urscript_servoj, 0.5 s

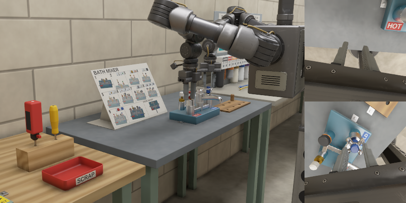R joints 113 25 -112 122 -70 12 58, 447 -174 982, 0 0 -100, -81 -59 0, 34. L joints 112 22 -108 131 -70 9 3, 402 150 980, 1 0 -100, -24 -97 0, 34. Torso joints 727. Base. Camera -276 1536 1304, 52 -82 -22, -84 -53 1
servoj([1.9711, 0.4410, -1.9461, 2.1218, -1.2156, 0.2061, 1.0171]) # right
rq_move(176) # right
servoj([1.9593, 0.3875, -1.8841, 2.2791, -1.2152, 0.1626, 0.0562]) # left
rq_move(175) # left
set_torso([0.727])
set_base([0.000, 0.000, 0.0000])

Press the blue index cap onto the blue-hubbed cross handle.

servoj([2.1713, 0.5624, -1.9906, 2.1709, -1.2193, 0.3690, 0.9353]) # right
rq_move(92) # right
servoj([1.9600, 0.3866, -1.8836, 2.2784, -1.2153, 0.1638, 0.0566]) # left
set_base([0.000, 0.000, 0.0004])
